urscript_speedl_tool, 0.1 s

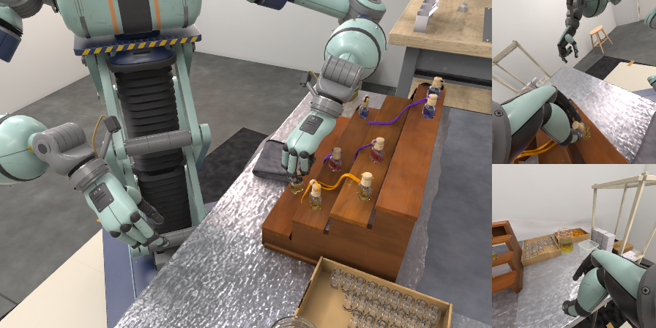R -157 502 493, 54 82 20, 35 0 -94, 28, tips 15 17 124, 15 76 125, 6 44 74, -10 40 66. L 102 509 657, 0 100 0, 67 0 74, 10, tips 14 -30 125, 24 -56 125, 6 -53 125, -11 -43 56. Camera 609, -1 59 81, 100 1 0

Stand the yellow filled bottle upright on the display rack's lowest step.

speedl(in_tool([0.000, 0.000, 0.000, 0.00, 0.00, 0.00]), a=5) # right
rq_move(179) # right
set_thumb([0.000, 0.000, 0.000]) # right
set_index([0.000, 0.000, 0.000]) # right
set_middle([0.000, 0.000, 0.000]) # right
set_ring([0.000, 0.000, 0.000]) # right
speedl(in_tool([0.000, 0.000, 0.000, 0.00, 0.00, 0.00]), a=5) # left
rq_move(225) # left
set_thumb([-0.002, 0.016, 0.004]) # left
set_index([0.002, -0.012, 0.002]) # left
set_middle([0.000, 0.000, 0.000]) # left
set_ring([0.000, 0.000, 0.000]) # left
